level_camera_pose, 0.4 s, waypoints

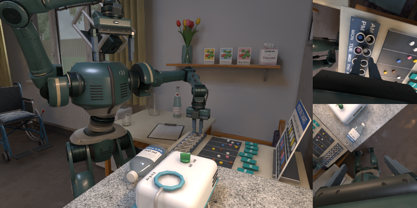R -139 2 693, 0 100 0, -83 0 -56, 110. L 208 371 978, 0 100 -1, 86 -1 -51, 21. Base. Camera 1287, 0 23 97, 100 0 0
R465501423500600500417500444110 L552593494500600499586499449021 B500500500

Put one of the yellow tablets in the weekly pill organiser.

L564595473500600500586500449021
